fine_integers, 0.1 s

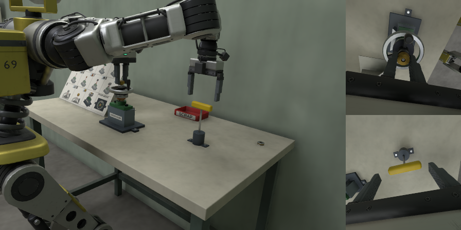R 464 -319 187, 0 0 -100, 0 -100 0, 104. L 361 10 190, 0 0 -100, -100 3 0, 25. Base. Camera -297 -838 388, 72 62 -30, 66 -74 6
46445,-31885,18689,-31396,13,6,10400,36078,1030,19041,-21888,22526,31,2472,0,0,0

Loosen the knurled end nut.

46467,-31877,18729,-31392,10,0,10400,36079,1034,19025,-26472,16912,33,0,1,-1,0
